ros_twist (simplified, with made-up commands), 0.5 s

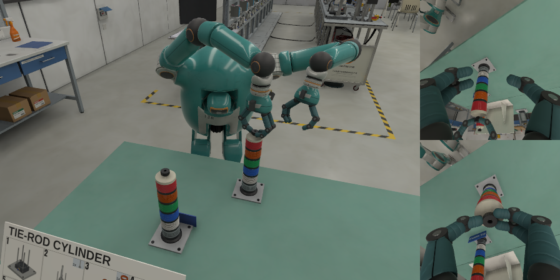R 516 111 259, 1 0 -100, 64 77 0, 16, tips 0 -19 130, 12 13 131, -12 15 132. L 415 277 236, 22 -26 -94, 76 64 0, 55, tips 0 36 134, 12 -36 135, -12 -35 135. Base. Camera 1316 -42 746, -84 0 -54, 0 100 1

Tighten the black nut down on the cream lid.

right_twist: {linear: {x: 0.000, y: -0.001, z: -0.002}, angular: {x: -0.01, y: 0.01, z: 0.82}}
right_gripper: {position: 0.024}
right_thumb: {thumb_x: 0.000, thumb_y: -0.009, thumb_z: 0.001}
right_index: {index_x: 0.000, index_y: 0.012, index_z: -0.001}
right_middle: {middle_x: 0.000, middle_y: 0.012, middle_z: -0.001}
left_twist: {linear: {x: 0.000, y: 0.000, z: 0.000}, angular: {x: 0.00, y: 0.00, z: 0.00}}
left_gripper: {position: 0.055}
left_thumb: {thumb_x: 0.000, thumb_y: 0.000, thumb_z: 0.000}
left_index: {index_x: 0.000, index_y: 0.000, index_z: 0.000}
left_middle: {middle_x: 0.000, middle_y: 0.000, middle_z: 0.000}
cmd_vel: {linear: {x: 0.000, y: 0.000}, angular: {z: 0.000}}
